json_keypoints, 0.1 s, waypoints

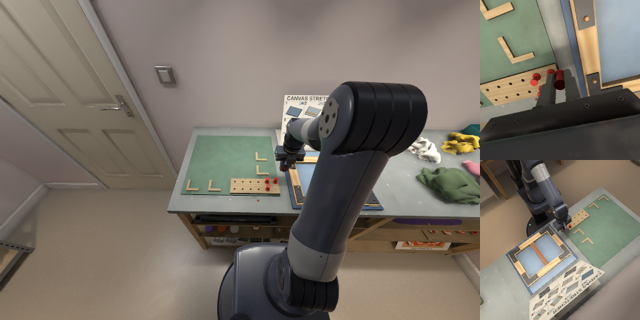R 471 -36 108, 0 1 -100, 1 -100 -1, 17. Base. Camera 18 155 682, 65 1 -76, 2 -100 0
{"arm": {"points": [470.1, -37.2, 227.5, 470.4, -17.8, 107.7, 470.7, -54.7, 107.4]}, "base": [0.0, 0.0, 0.000]}

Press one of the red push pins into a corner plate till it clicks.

{"arm": {"points": [518.0, -61.8, 228.2, 518.8, -51.5, 108.2, 518.8, -71.5, 108.2]}, "base": [0.1, 0.1, 0.000]}
